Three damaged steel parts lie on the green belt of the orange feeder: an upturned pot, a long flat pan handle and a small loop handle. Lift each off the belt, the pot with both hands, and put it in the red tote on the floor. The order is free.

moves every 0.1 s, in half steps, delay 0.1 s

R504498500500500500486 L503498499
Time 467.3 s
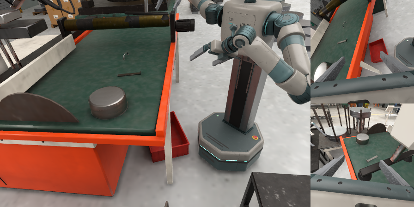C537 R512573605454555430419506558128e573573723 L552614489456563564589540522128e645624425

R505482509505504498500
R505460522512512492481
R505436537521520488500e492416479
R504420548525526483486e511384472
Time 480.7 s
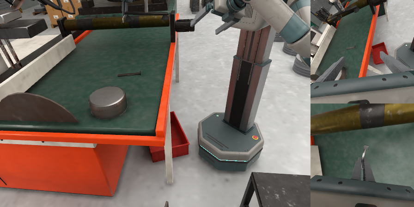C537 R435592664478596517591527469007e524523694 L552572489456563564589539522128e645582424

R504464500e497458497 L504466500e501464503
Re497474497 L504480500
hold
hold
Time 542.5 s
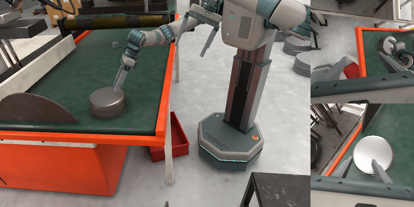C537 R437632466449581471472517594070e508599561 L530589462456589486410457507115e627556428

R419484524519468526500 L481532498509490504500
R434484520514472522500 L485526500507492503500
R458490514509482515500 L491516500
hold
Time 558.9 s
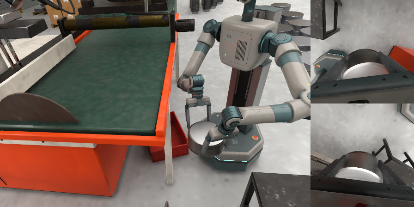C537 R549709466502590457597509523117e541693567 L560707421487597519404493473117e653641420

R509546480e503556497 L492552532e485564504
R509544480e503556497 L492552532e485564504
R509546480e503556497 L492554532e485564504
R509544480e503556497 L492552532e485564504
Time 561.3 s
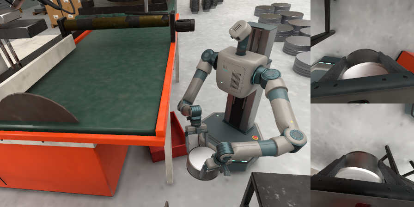C537 R549763466502590457597509523117e541747567 L560762422487597519404493473117e653695420

R509516480e502534495 L492524532e486538502
R509506480 L492514532e485528504
L492506532
hold
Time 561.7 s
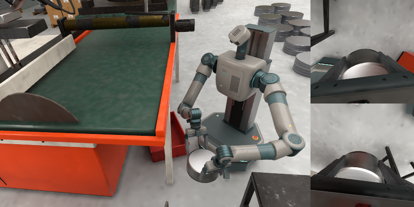C537 R549768466502590457597509523117e541753566 L560767422487597519404493473117e653701420

R507492479
hold
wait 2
R507496503 L492504556
R508500530 L491510582
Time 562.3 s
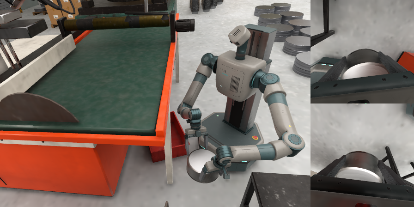C537 R549769466502590457597509523117e541753566 L560767422487597519404493473117e653701420

R507508558494496499500 L491516610508506501500
R505512575 L493520626
R505516586496494500500 L492522637
R503516589e476528592 L490522643511506501500
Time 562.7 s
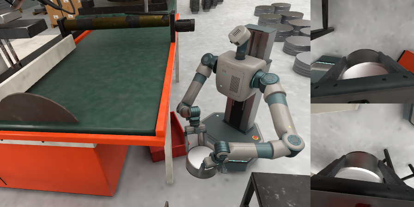C537 R548771478502591458597509523117e538759578 L560770434487598518404493472117e653704421

R501516590496494500500e460516598 L489522644511504501500
R500516592496494500500e446500603 L487522644
R498516591496494500500e444492609 L485522645513504501500
R495516592496494500500 L483520644
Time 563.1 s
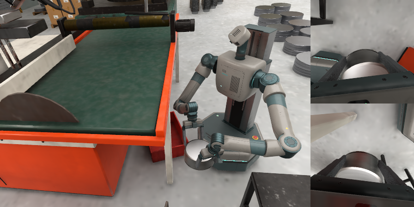C537 R547774494502591460596509525117e533760590 L559774450487598518404493471117e651708422

R493516592496494500500 L482518646513504501500
R491514593496492500500 L478516644513504501500
R487512591497492501500 L476514645513504501500
R483510591 L472512643514504502500e435534532
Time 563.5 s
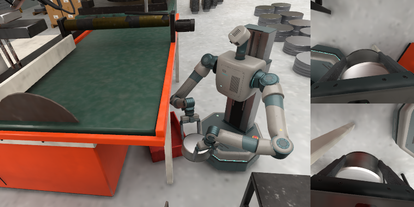C537 R545778513502593462596509526117e526760608 L557777469487597518405493470117e645713425

R479506589497492501500 L468508643514504502500
R476504590 L464504642514504502500
R471500588496494500500 L459502642514504504500
R469496587497494501500 L454498639514504504500
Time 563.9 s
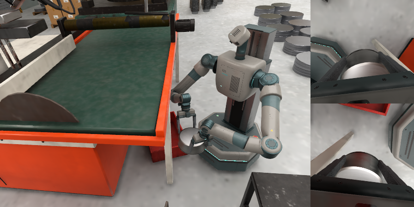C537 R540780531502594465596509528117e523757627 L553780487486597519405493468117e635717430

R464492585 L450494638
R460488583497494501500 L445488635514506504500
R458484582496496500500e496450610 L441484634515506505500e411518561
R455480579496496500500e499446607 L438480630
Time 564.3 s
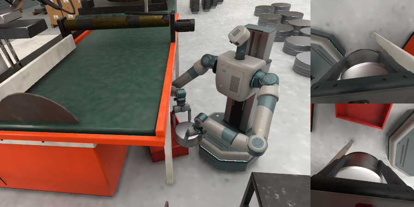C537 R532780549501595468595509528117e521750647 L546780505486597520406493468117e621721438

R454476576496498500500 L436476627515508505500
R451472574496498500500 L432470625515508505500
R449468569496498500500 L430466620515508505500
R449466565496498500500 L430464615515510505500
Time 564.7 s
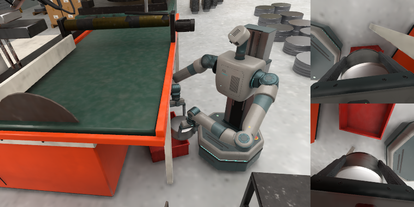C537 R523777565500596471596508528117e520739665 L536778521485596523405493468117e607722447

R456468553496498500500 L436466603
R465470539495498502500 L446468590514508504500
R482478516 L465476568
R495486498 L480482548
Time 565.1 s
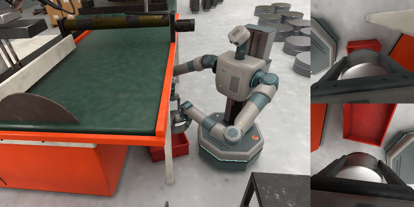C537 R514773578499596474596508526117e520726678 L526773534486596525405494470117e596720457

L491488535512506503500
hold
hold
hold
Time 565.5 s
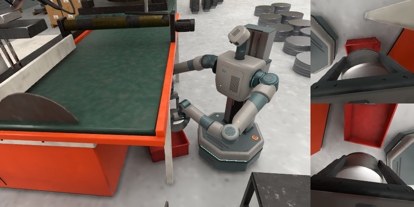C537 R512772580498597474596508525117e520723680 L524772536485595526405493471117e594720459

R510496478 L497494530
R511502476e504520495 L497502530e497514507
R511512476e504530495 L497510530e497524507
R511524476e503540497 L497522530e497536507
R510534478e503548497 L497532530e498548510
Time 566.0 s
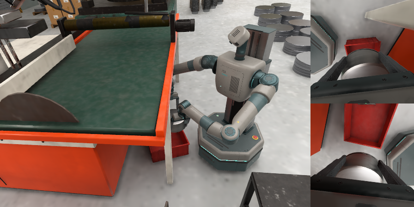C537 R512773580498597474596509525117e520725680 L524774536485595526405493471117e593720459

R510546478e504556500 L497542530e498558510
R511554476e504562500 L497550530e499566511
R511562476e506564501 L497558530e499570511
R511560476e506564501 L497556530e499570511
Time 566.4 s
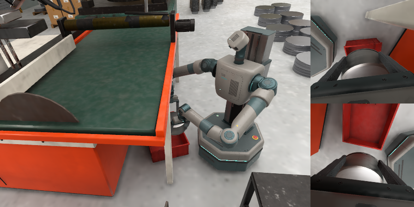C537 R512782580498597474596509525117e520732680 L524782536485595526405493471117e594728459

R510554478e504564500 L497552530e499566511
R510550478e503562499 L497546530e498564510
R511550476e503562499 L497546530e498564510
R511550476e503562499 L497546530e498564510
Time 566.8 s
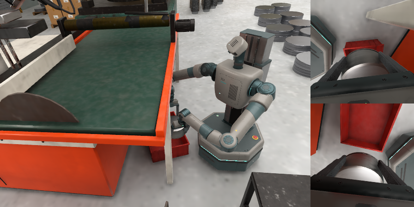C537 R512792580498597474596509525117e521742680 L524793536485595526405493471117e594738459

R509548476e503562499 L497544530e498562510
R508550477e503562499 L496546529e498564510
R510552478e503562499 L496548529e498564510
R510550478e503562499 L497548530e498564510
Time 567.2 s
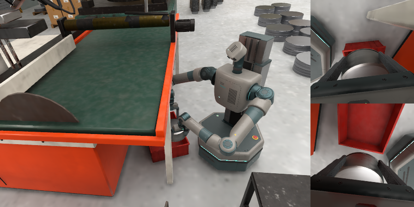C537 R512801580498597474596509525117e521751680 L524802536485595526405493471117e594747459

R511548476e503562499 L497544530e496562509
R511548476e503562499 L497544530e498564510
R511550476e503562499 L497548530e498564510
R510550478e503562499 L497546530e498564510
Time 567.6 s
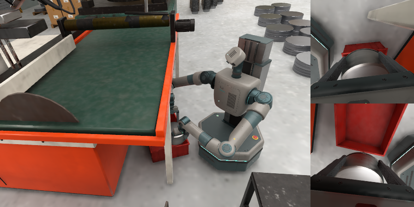C537 R512810580498597474596509525117e521760680 L524811536485595526405493471117e594756459

R510550478e503562499 L497546530e498564510
R510550478e503562499 L497546530e498564510
R510550478e503562499 L497546530e498564510
R511552476e503562499 L496548529e498564510
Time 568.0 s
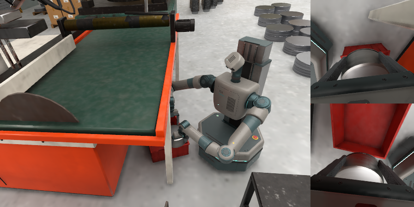C537 R512820580498597474596509525117e521770680 L524820536485595526405493471117e594765459

R509550476e503562499 L496546529e498564510
R509550476e503562499 L496546529e498562510
R510550478e504562500 L497546530e498564510
R510550478e504562500 L497546530e499564508
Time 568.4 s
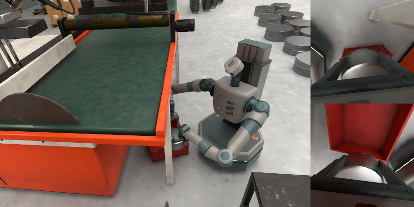C537 R512829580498597474596509525117e521779680 L524829536485595526405493471117e594775459

R510550478e503562499 L497546530e499564508
R510546478e501560498 L497544530e497562507
R510540478e499560497 L497538530e495560506
R510530478e499550497 L496528529e494550508
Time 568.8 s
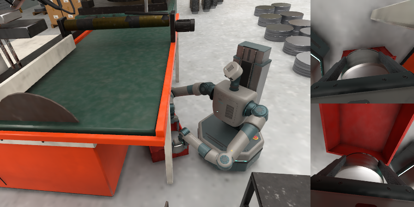C537 R512838580498597474596509525117e521788680 L524838536485595526405493471117e594784459

R508518477 L496516529
R508508477
hold
hold
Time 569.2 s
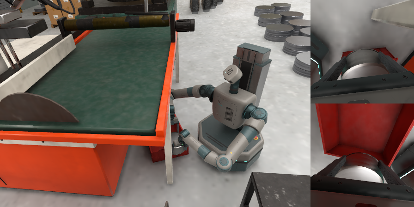C537 R512841580498597474596509525117e520794680 L524842536485595526405493471117e593789459

hold
hold
R504488502494496499500 L489486552512506503500
R497480527496496500500 L480478577514508504500
R489474554497498501500 L472472604515508505500
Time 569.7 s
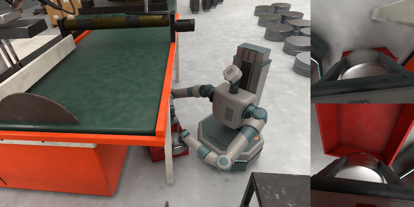C537 R511841582498597475596509525117e520793681 L524842538485595527404493471117e593789460

R485476566499498502500 L468474617518508504500
R482484573499498502500 L468480624
R483490571497498501500 L469488622516508503500
R487498562496496500500 L475496614
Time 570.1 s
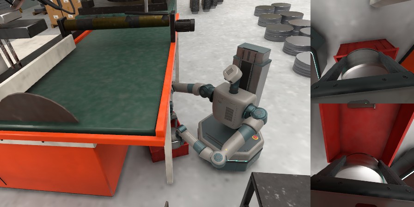C537 R507838598496598480597508523117e524771695 L518839554485594531404494473117e585789471

R490504550495494502500 L478502602514506504500
R492510542 L483508595514504504500
R493516539 L483514591
R492530542 L483526595
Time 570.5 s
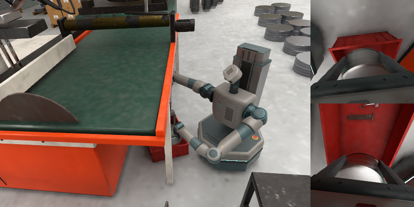C537 R505840609496598481597509523117e525750700 L516841564485593533404494473117e581790478

R492544547491492500500 L483542600512502503500
R493560545 L486558599
R495572540491490500500 L488570594
R497584530489490499500 L492580584509500504500
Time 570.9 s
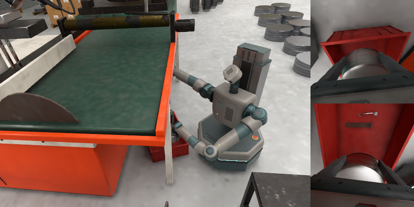C537 R502849619496598482597509523117e525733698 L513850575484593533404494473117e579795488

R501592522487490499500 L494586576
R503596512487490499500 L498590567507500503500
R504598506487490499500 L498592563507500503500
R505596502487490499500 L498590556507500503500
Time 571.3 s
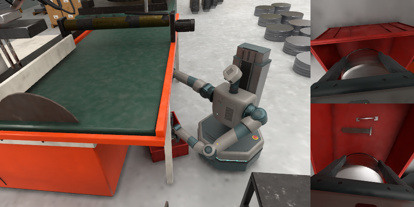C537 R500864627497598480596509526117e525739699 L513865583484593533405494471117e580802497

R505592498487490499500 L498586552507500503500
R509584495487490499500 L499576550
R509576491 L499568546507502503500
R508566488487492499500 L499556541
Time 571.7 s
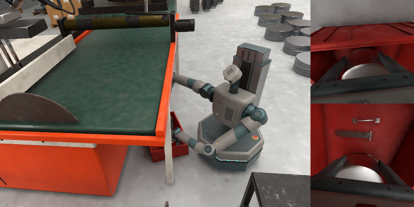C537 R500880630498597478596509528117e526753701 L513881587483594531405494469117e582809504

R509556484 L498546539e507520534
R510544483 L497534536509502504500
R509532480 L498524532
R510518478492494499500 L497510531
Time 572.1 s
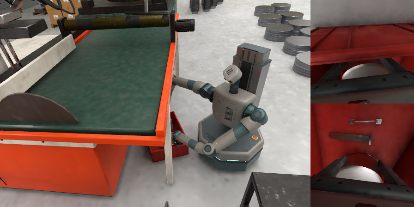C537 R500889632498597476595509529117e529763701 L513891588483594531406494468117e584813509

hold
hold
hold
R505506494492494499505 L502502510507504503505
R500504509492494499511 L508500497506504501511
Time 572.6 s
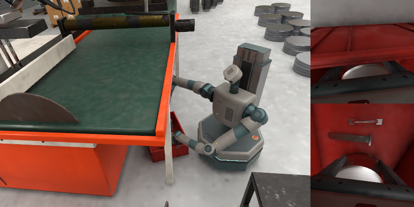C537 R499890632498597476595509529117e529765701 L513891589483593532406493468117e585813509

R499496513 L508492493
R496478518 L507478484
R498450510500498500500 L502448490
R500428504 L501426494
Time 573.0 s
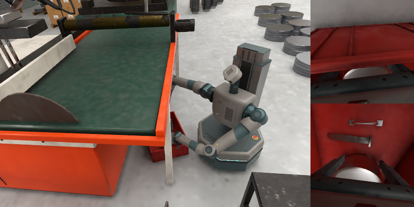C537 R499890633499596472595510530128e529762702 L514890588483592534405494469128e585814506

R499404502 L500402496501502503500
R500390500 L502386495502504501500
R500384500 L505376489500508500500
R503384499 L507374484500508500500e472440461
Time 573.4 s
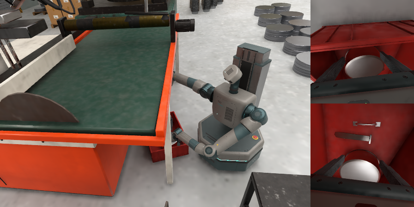C537 R499876634499596473595510531128e525746700 L514876587482592535405493470128e583809501

R503392499 L508380477500508500500
R503402499 L509390476500506500500
R501420498 L511410476500506500500
R502442501 L509430480
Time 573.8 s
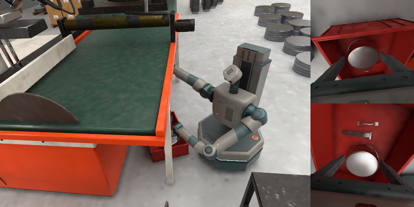C537 R499857634499596473595510531128e525721695 L515854583484592535404493474128e579798492

R501464498 L507456485
hold
hold
hold
